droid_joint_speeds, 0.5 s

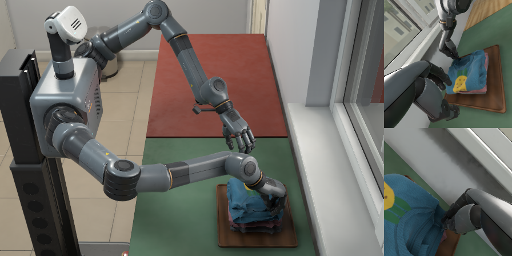R joints 69 66 -76 88 70 -45 35, 713 -271 93, 0 0 -100, 98 19 0, 0, tips 15 45 124, 24 51 125, 6 51 125, -13 48 121. L joints 118 43 -129 102 41 -5 82, 617 -57 156, 15 -10 -98, -61 78 -17, 46, tips 17 -16 123, 26 -78 125, 6 -78 125, -15 -78 121. Torso joints 645. Base. Camera 507 -1435 1224, -3 81 -58, 100 2 -1

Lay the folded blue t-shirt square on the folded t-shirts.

[0.04, -0.01, 0.08, -0.06, 0.34, 0.00, -0.59, 0.92, -0.005, -0.061, 0.020, 0.005, 0.045, 0.013, 0.000, 0.029, 0.007, -0.001, 0.021, 0.000, 0.00, 0.00, 0.00, 0.00, 0.00, 0.00, 0.00, 0.53, 0.000, 0.000, 0.000, 0.000, 0.000, 0.000, 0.000, 0.000, 0.000, 0.000, 0.000, 0.000, 0.000, 0.000, 0.000, 0.000]
